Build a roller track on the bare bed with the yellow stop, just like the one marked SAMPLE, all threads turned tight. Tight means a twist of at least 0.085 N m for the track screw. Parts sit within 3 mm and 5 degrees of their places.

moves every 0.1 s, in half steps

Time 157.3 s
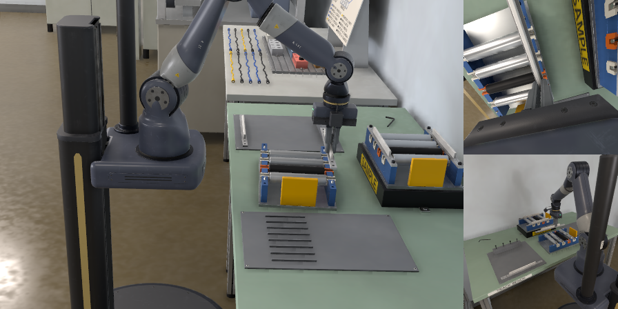C524 R571666632499600500600501497005e504558648

R520528454500502500500
R510530476
R504526491
R500514500
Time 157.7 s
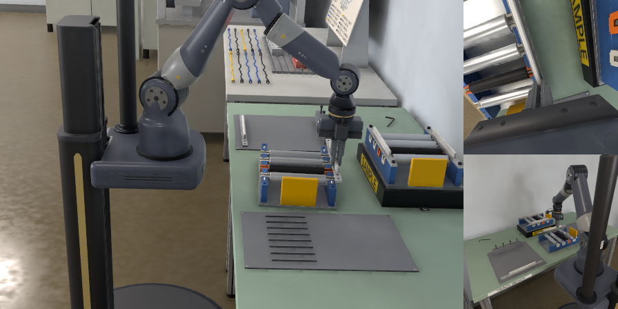C524 R574672628499600500600501496005e510562644

hold
hold
R498498500
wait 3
R496498501
hold
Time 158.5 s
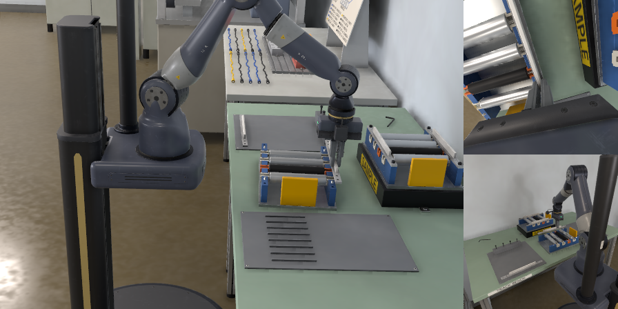C524 R573672628499600500600501496005e510562644

R498498500
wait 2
R494502501
R488506500
R486506499
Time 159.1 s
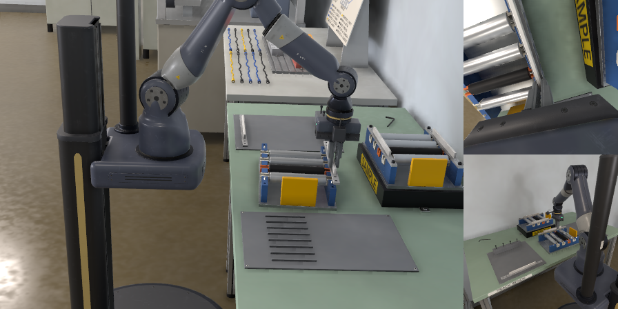C524 R572674628499600500600501496005e510562644

R487504498
R492502499
hold
R498504500
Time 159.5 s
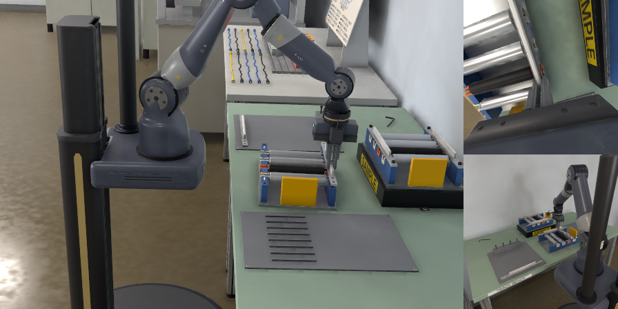C524 R571674628499600500600501496005e509561644

R498508500
R498510500
R498510500
hold
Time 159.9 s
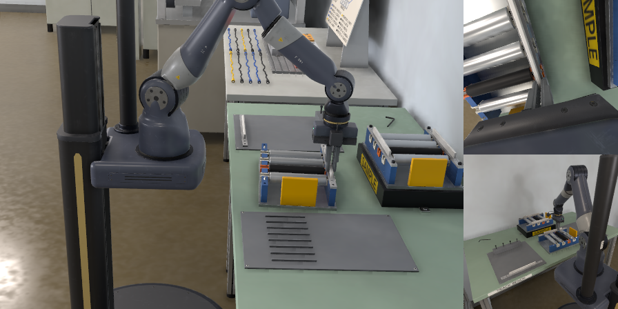C524 R571676628499600500600501496005e510562644

hold
R498504500500500500515
hold
hold
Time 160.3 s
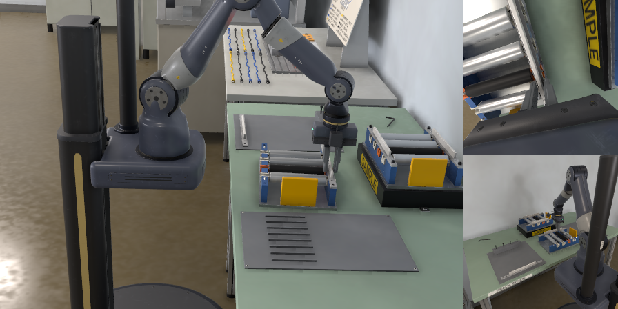C524 R571677628499600500600501496019e510562644

hold
hold
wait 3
R500484498
R498468500
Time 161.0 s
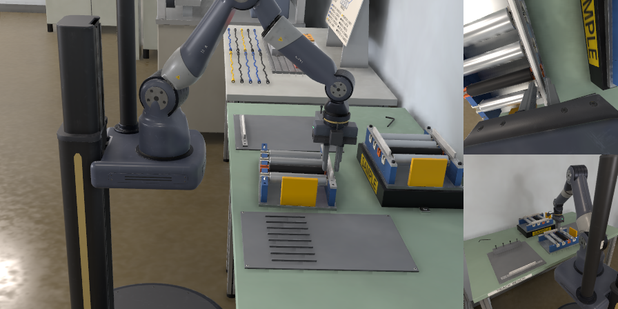C524 R571675628499600500600501496020e510562644

R492450510
R484444523
R470458548
R456480573500498500500
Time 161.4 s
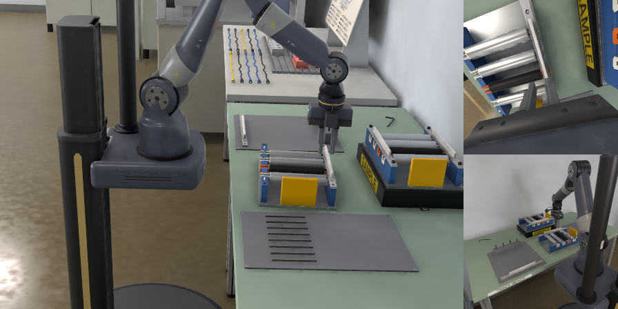C524 R566666635499600500600501497020e502556648

R447492589
R442496594
R442498596502498500500
R440500598
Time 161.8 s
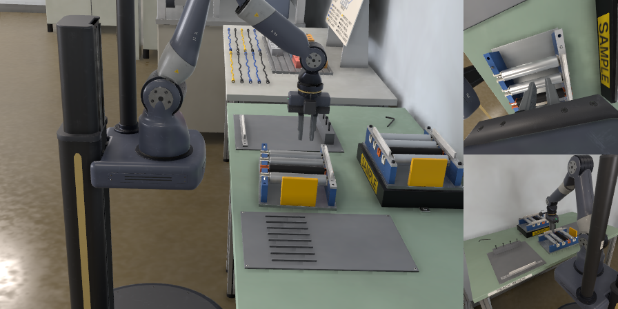C524 R554665656500600500600500498020e492551656

R440500598500498500500
R440500598500498502500
R442500596502498502500
R440500598502498500500
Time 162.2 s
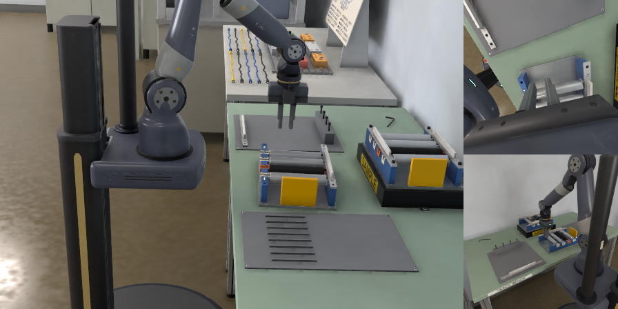C524 R542665677500600499600500499020e484548663

R440498596502498500500
R440498598502496502500
R442500598
R442500598
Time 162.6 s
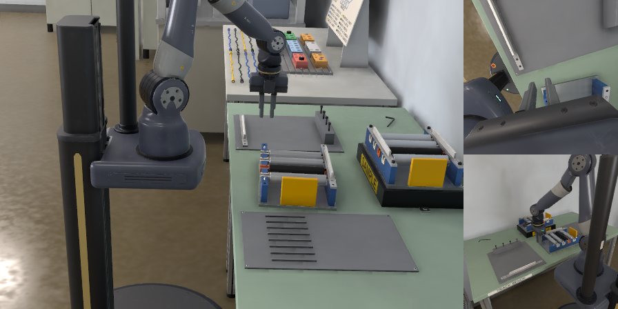C524 R529665698500600499600500501020e478547668

R442500596500498502500
R442504596
R450518584502498500500
R461534568
